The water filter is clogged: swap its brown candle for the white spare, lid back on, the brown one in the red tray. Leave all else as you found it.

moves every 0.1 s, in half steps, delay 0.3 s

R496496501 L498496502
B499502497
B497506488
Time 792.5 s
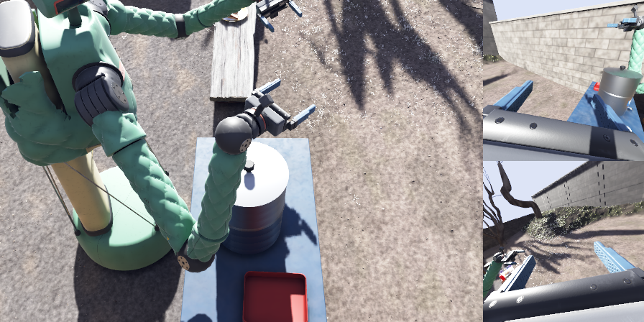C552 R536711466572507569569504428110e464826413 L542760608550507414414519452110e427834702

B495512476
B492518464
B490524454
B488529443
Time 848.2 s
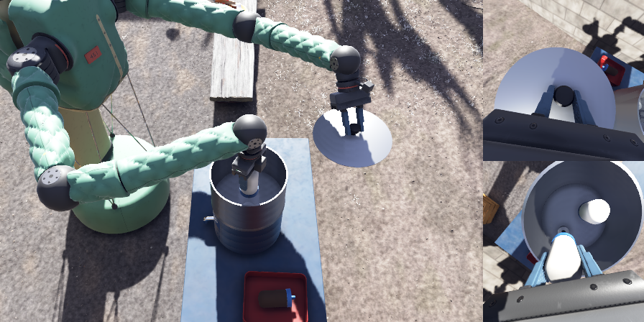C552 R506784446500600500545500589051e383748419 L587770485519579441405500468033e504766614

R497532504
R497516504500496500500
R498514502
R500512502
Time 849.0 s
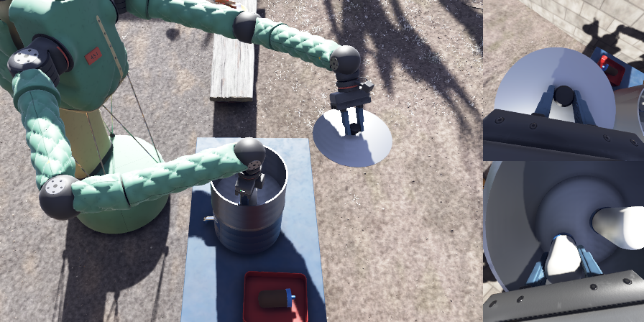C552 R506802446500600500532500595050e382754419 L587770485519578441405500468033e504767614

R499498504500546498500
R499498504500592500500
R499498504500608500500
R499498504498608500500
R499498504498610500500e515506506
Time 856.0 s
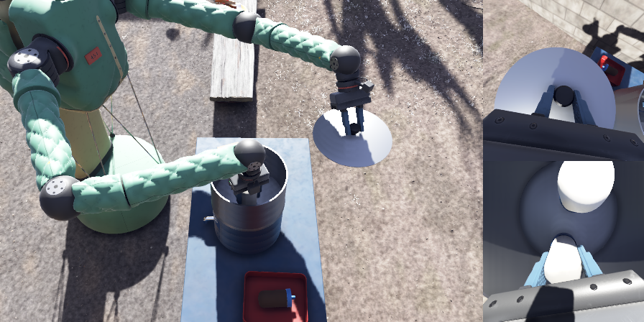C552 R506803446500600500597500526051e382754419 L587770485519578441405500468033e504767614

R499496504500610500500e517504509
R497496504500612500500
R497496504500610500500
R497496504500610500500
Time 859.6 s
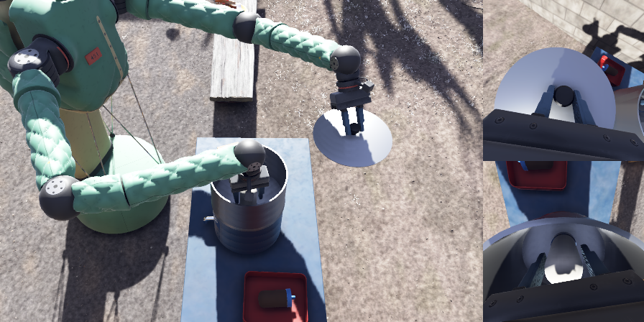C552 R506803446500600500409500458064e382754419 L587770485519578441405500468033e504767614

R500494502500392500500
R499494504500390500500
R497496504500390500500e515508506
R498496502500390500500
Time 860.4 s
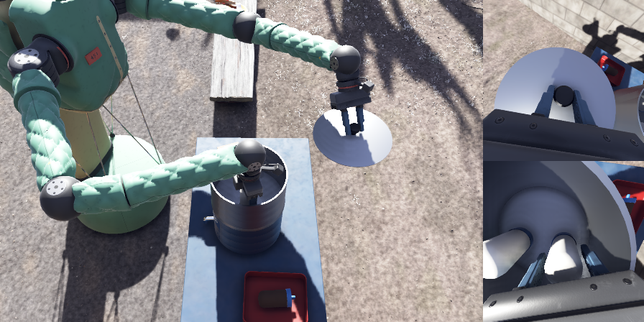C552 R506803446499600500550501414064e382755419 L587770485519578441405500468033e504767614

R498496502500390500500
R499496504500390500500
R499496504500390500500e517504507 Le492498474
R497496504498398500500
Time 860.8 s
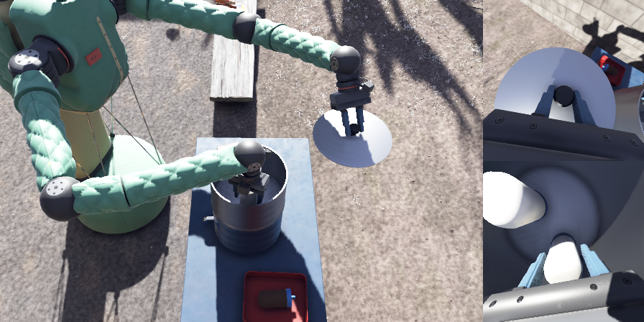C552 R506803446500600500598501479064e382755419 L587770485519579441405500468033e504767614

R498496502498436500500
R500494502500478500500
hold
R499496504500500500475
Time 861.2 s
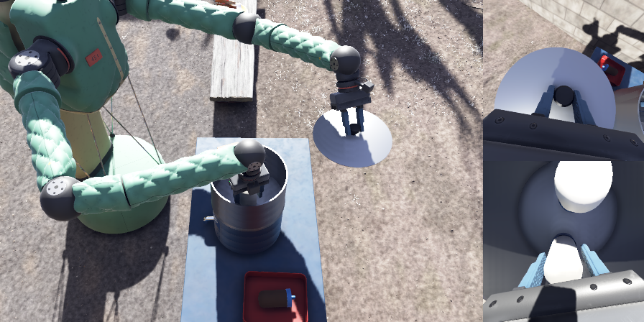C552 R506803446500600499588501547064e382755419 L587770485519578441405500468033e504767614

hold
hold
hold
R499496504500508500500
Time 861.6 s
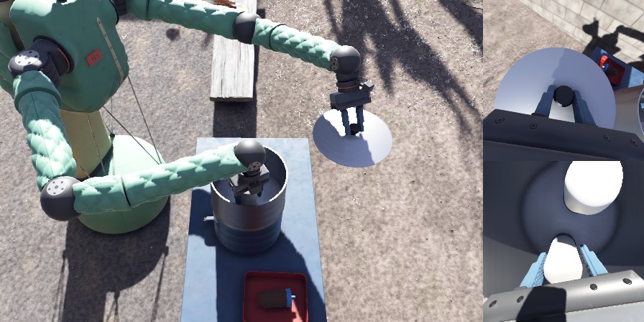C552 R506803446500600500588501548051e382755419 L587770485519579441405500468033e504767614

R499496504500548500500
R499496504500588500500
R499496504500608500500
R499496504500612500500e513504506
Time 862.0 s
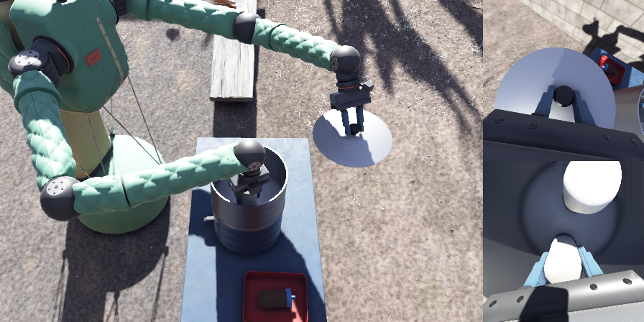C552 R506803446499600500594501534051e382755419 L587770485519579441405500468033e504767614

R499496504500610500500
R499496504500608500500
R499496504500610500500
R497496504500610500500e513502506
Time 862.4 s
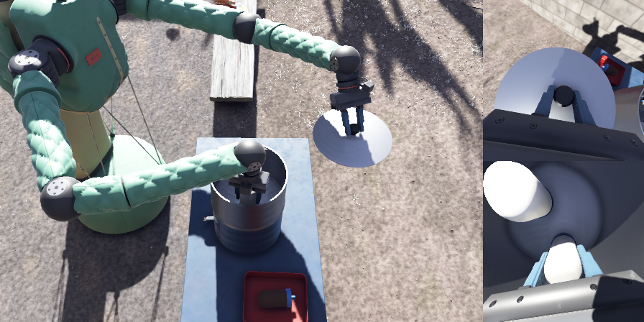C552 R506803446499600500589501454051e382755419 L587770485519578441405500468033e504767614

R497496504500608500500
R497496504500608500500
R497496504500608500500
R497496504500610500500
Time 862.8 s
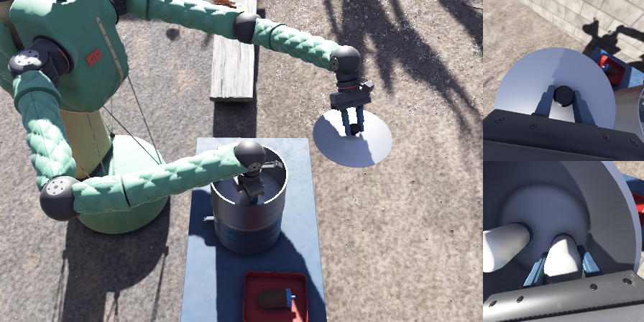C552 R506804446500600500525501403051e382754419 L587770485519579441405500468033e504767614

R497496504500610500500e515502506
R497496506500610500500
R499496506500612500500
R499496506500610500500
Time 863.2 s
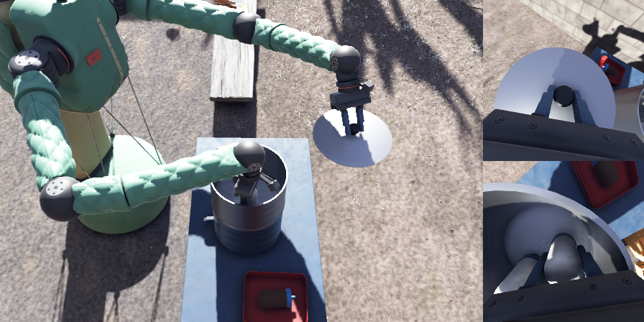C552 R506804446500600500446500416051e382754419 L587770485519579441405500468033e504767614

R499496506500608500500
R497496506500610500500e515504506
R499496506500610500500
R499496506500610500500
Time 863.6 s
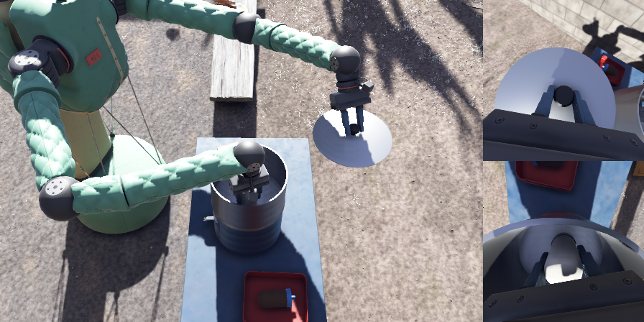C552 R506804446500600500401500484051e382754419 L587770484519579441405500468033e504767614

R499496506500610500500e515506506
R499496506500602500500
R499496506500564500500
hold
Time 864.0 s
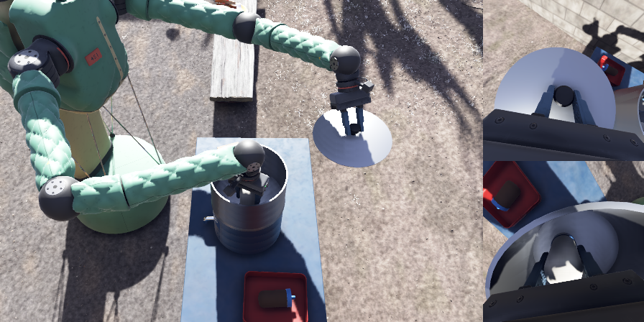C552 R506804446500600500422501563051e382754419 L587770485519579441405500468033e504767614

hold
hold
R499496504500500500513
hold
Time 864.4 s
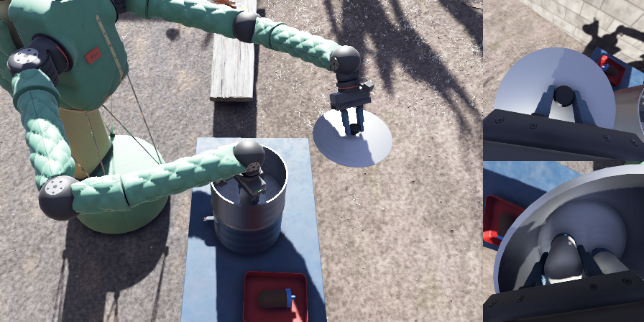C552 R506804446500600500443501582051e382754419 L587770485519579441405500468033e505766615

hold
hold
R498496502500492500500
R498496502500452500500
R497496504500410500500
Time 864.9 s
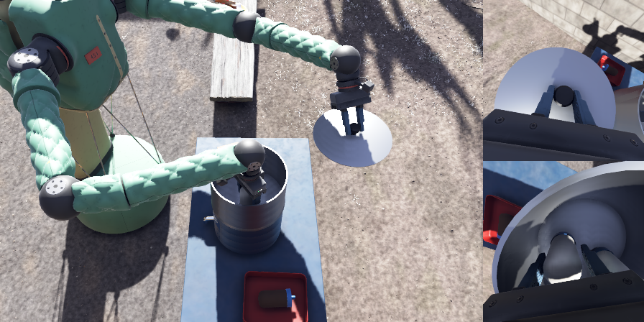C552 R506804446500600500443500582064e382754419 L588770485519578441405500468033e504766615

R499496504500392500500
R499496504500390500500
R499496504500390500500e517504507 Le492496474
R498496502500390500500
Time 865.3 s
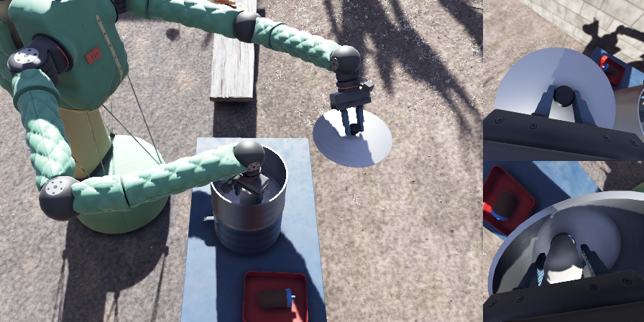C552 R506804446500600500408500540064e382755419 L587770485519579441405500468033e504766614

R498494502500390500500
R498496502500390500500
R499496504500388500500
R499498504500390498500e515506506
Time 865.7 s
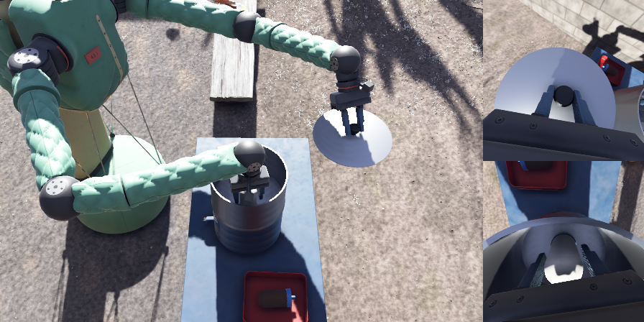C552 R506804446500600501409500459064e382754419 L587770485519578441405500468033e504766614

R500496502500388498500
R498494502498390500500
R497496504498390500500
R499496504500392500500
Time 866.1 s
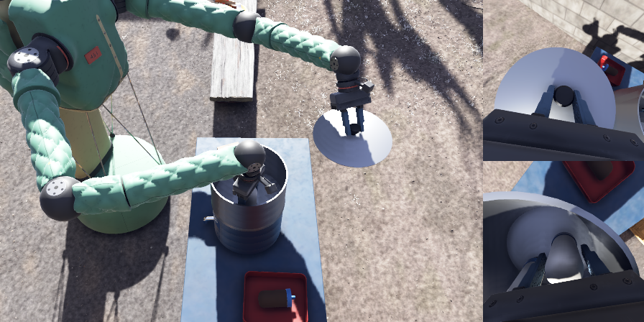C552 R506804446500600501470501405064e382754419 L587770485519578441405500468033e504766615

R500498502500392500500e517504507 Le492496476
R498496502500390500500
R498494502500390500500
R499494504500388500500
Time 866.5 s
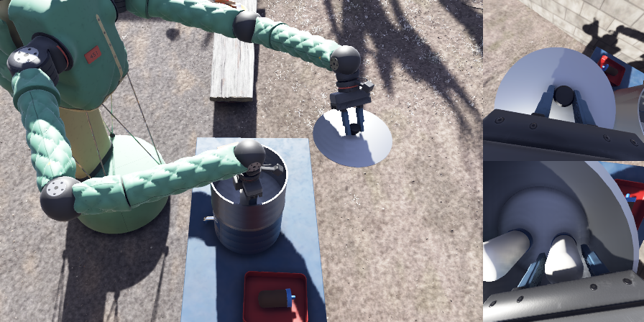C552 R506804446500600500550500413064e382755419 L587770485519578441405500468033e505766615

R499498504500388500500
R498498502500392500500e517504507 Le492496474
R498496502500392500500
R499494504500396500500
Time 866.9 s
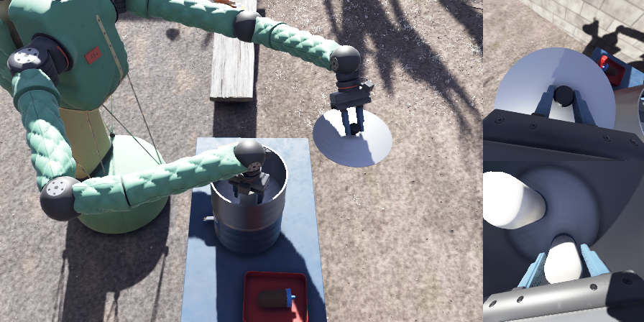C552 R506804446500600500598500480064e382755419 L587770485519578441405500468033e505766615

R499496504500438500500
R498496502500478500500
R498496502
R499496504500500500475
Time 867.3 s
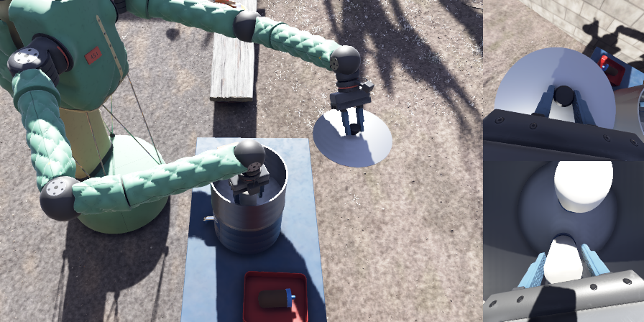C552 R506804446500600500589500546064e382755419 L587770485519578441405500468033e505766615

R499496504
hold
hold
R500496502500508500500
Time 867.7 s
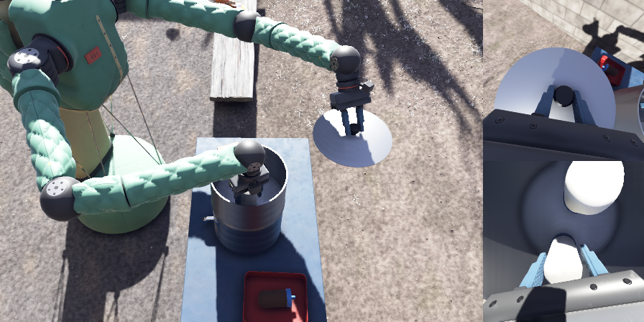C552 R506804446500600500588500548051e382755419 L587770485519578441405500468033e505766615

R500496502500548500500
R500496502500588500500
R499496504500608500500e517502507 Le492496474
R499496504500610500500
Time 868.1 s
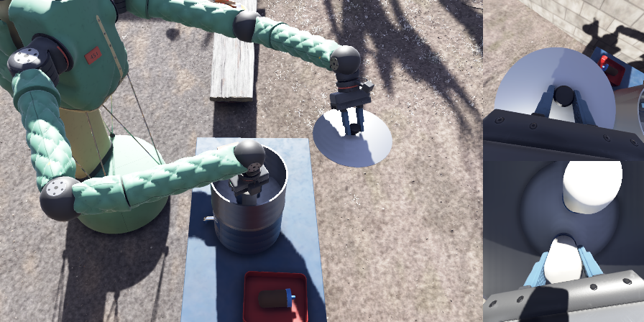C552 R506804446500600500594500534051e382755419 L587770485519578441405500468033e505766615

R499496504500610500500
R497496504500608500500
R497496504500610500500
R497496504500610500500e515506506
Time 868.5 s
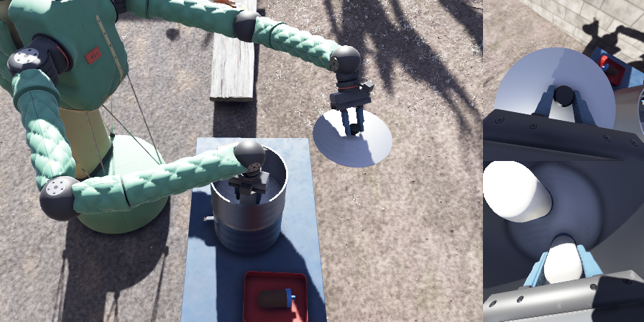C552 R506804446500600500589500454051e382755419 L587770485519579441405500468033e505766615

R497496504500608500500
R497496504500610500500
R497496504500610500500e517504507 Le492496472
R497496504500610500500
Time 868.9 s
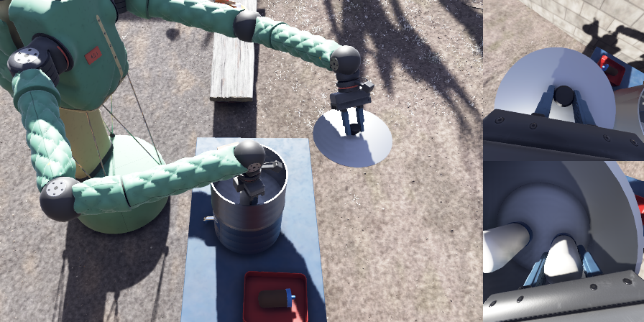C552 R506804446500600500526500403051e382755419 L587770485519578441405500468033e505765615

R497496506500612500500
R497496506500610500500
R497496506502608500500e517504507 Le492496470
R497496506502608500500
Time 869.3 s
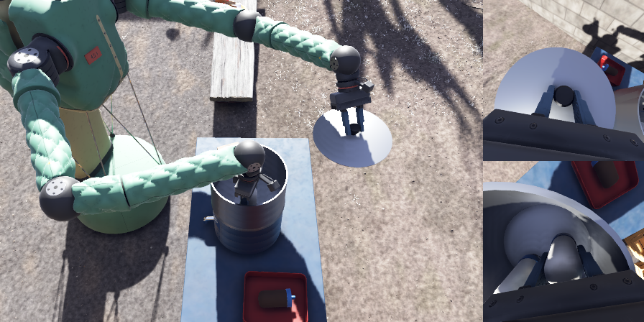C552 R506804446500600500445500416051e382755419 L587770485519579441405500468033e505765615

R497496506500610500500
R499496506500612500500
R499496506500608500500
R499496506500608500500e515508506
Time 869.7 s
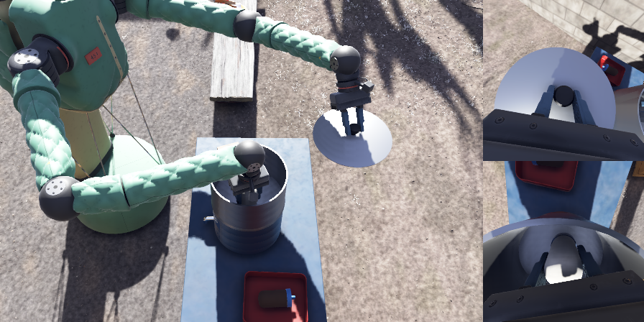C552 R506804446500600500401500485051e382754419 L587770485519578441405500468033e505765615

R499496506500608500500 Le489504466
R499496506500602500500e515504506 Le489508464
R499496506500566498500
R499496504500526498500
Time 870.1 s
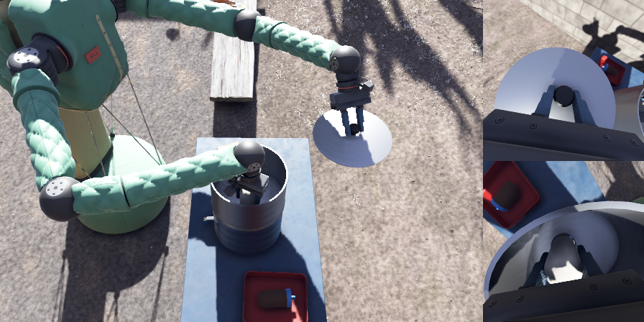C552 R506804446500600500421500562051e382755419 L587769485519578441405500468033e505766615

hold
hold
R497496504500504500522
hold
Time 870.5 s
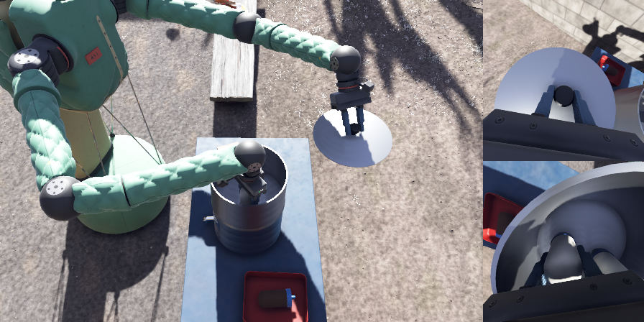C552 R506804446500600500441500581050e382754419 L587770485519579441405500468033e504767614

hold
hold
hold
hold
R500496502500500500503
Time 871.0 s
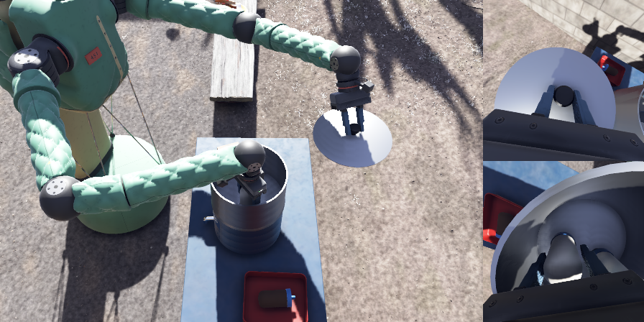C552 R506804446500600500442500581072e382754419 L587770485519578441405500468033e504767614

R500490502500492500500 L486494500500502500500
R500480502500482500503 L471494493
R497470504500474500500 L451492488500504500500
R497462504498466500503 L436492482500506500500
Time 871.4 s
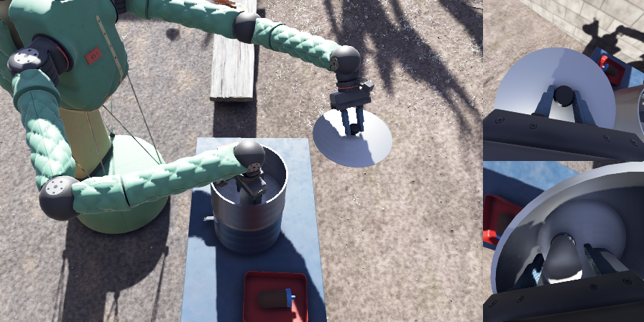C552 R506804446500600500442500581075e382754419 L587770485519579441405500468033e504767614

R498454502498462498500 L428492479500506500500
R496448501500460498503 L422492478500508500500
R492444499500462500500 L424490478498508500500
R490440498498464498503 L426490478498508500500
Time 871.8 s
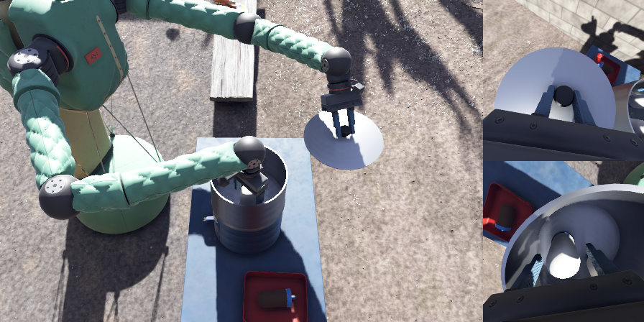C552 R506798446500600500425500567081e382751419 L576769481518579441404500471033e505770616

R483432495495462495500 L424492478500508500500
R471430491493462495503 L424492478500506500500
R458436485493466493500e465482489 L424492478500506500500
R447440478490466488500e452482484 L424494478500508500500
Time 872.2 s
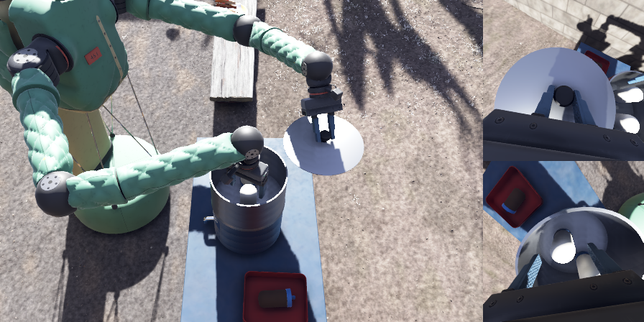C552 R504786445502600499409502542087e379747418 L560769475514578440403500477033e504773616

R434448471488466488500 L424492478500508502500
R426456470486468486500 L424492478500506502500
R420464467484470485500 L425490476500506500500
R416470467482472485500 L426492478500508500500
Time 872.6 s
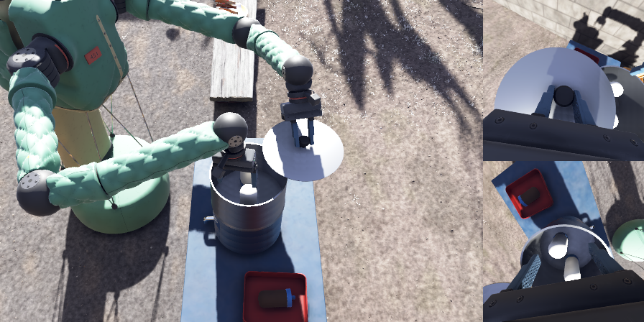C552 R495773441510599494402511516090e366743414 L543768469511579439402500482033e504775614

R410476466480472485500 L426492478498508500500
R406482465478472486500 L424492478498508500500
R407486463478472486500 L424496478500506500500
R405488463478474486500e379518499 L428502479500506500500
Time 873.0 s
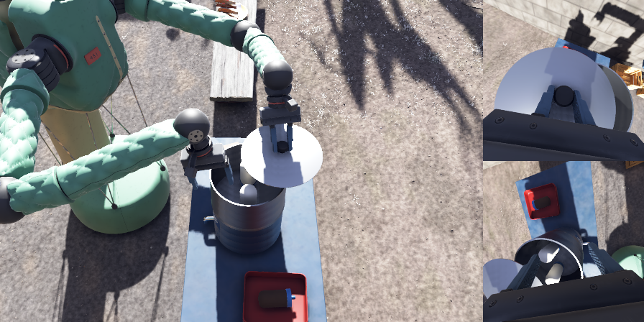C552 R477766433524596485403523491090e342745409 L527767464508579439401500487033e502776611

R405490463478476486500 L438514482500506500500e484522471
R408492466478476488500 L451524488e484532473
R429496475481482491500 L472526496500504500500e489526482
R454494485487488494500 L492518501
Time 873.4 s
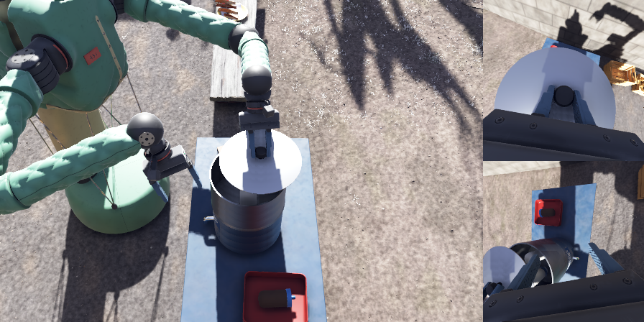C552 R456764424538589476410529467090e313748409 L511768458505578438400500492033e500778606

R479496495 L499510504
hold
L500496502
R498496502
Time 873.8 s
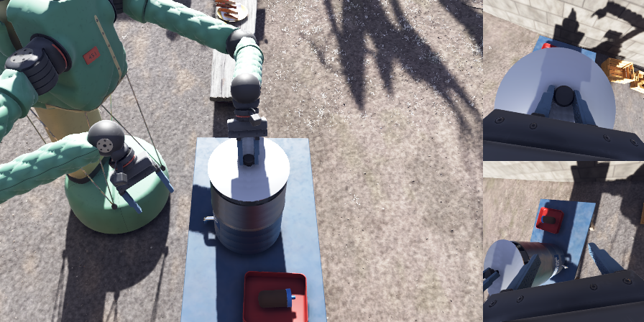C552 R443763418547583470417530453090e298751411 L506773456504579438400500494033e499782606

hold
hold
hold
R499494504
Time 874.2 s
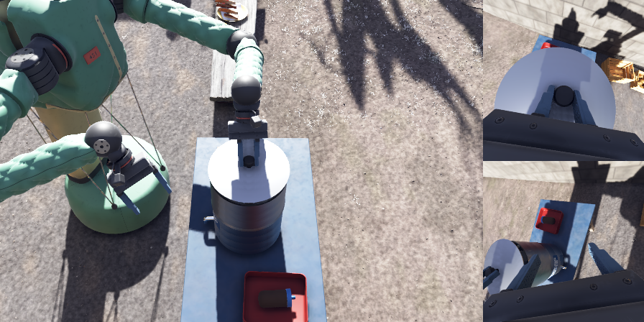C552 R442763418547583470417530453090e298752411 L506774456504579438400500494033e499782606

hold
R497496504
hold
hold
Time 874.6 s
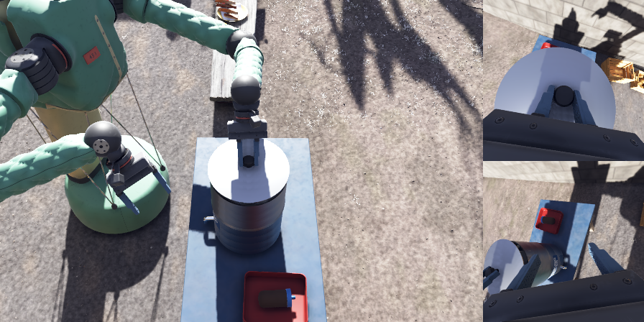C552 R442763418547583470417530453090e298751411 L506774456504579438400500494033e499782606

L499506504
L499518506
L499520506
L499512504
L497510504
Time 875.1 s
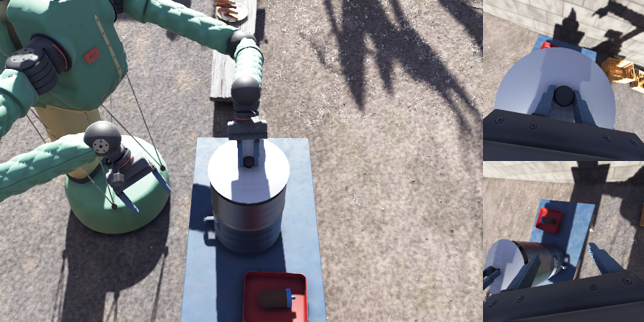C552 R442763418547583470417530453090e298752411 L506776456504579438400500494033e499783606

L497508504
L497504504
hold
hold
